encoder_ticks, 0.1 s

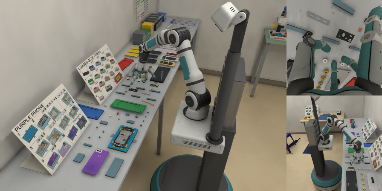R joints 41 28 97 10 53 -12, 507 -344 69, 11 8 -99, 82 -57 4, 41, tips 0 -28 133, 110 -36 132, 17 23 133, -17 23 133, -113 -36 129. Torso joints 521. Base. Camera 33 1184 1033, 23 -79 -57, -96 -29 1
2515,2370,3150,2158,2656,1908,41,0,-28,133,110,-36,132,17,23,133,-17,23,133,-113,-36,129,521,0,0,2048

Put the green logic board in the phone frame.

2526,2391,3188,2231,2600,1842,41,0,-28,133,113,-37,128,17,23,133,-17,23,133,-112,-36,129,521,0,0,2048
